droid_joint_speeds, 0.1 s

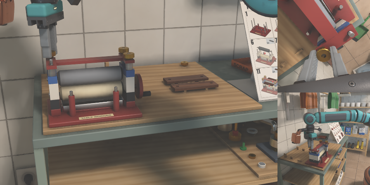R joints -34 30 61 0 89 -26, 800 495 931, -1 0 -100, -86 50 1, 25. Camera -106 592 1149, 88 -32 -35, -35 -94 -1

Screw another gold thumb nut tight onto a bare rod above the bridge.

[0.01, 0.01, -0.02, 0.01, 0.01, 2.07, 0.80]
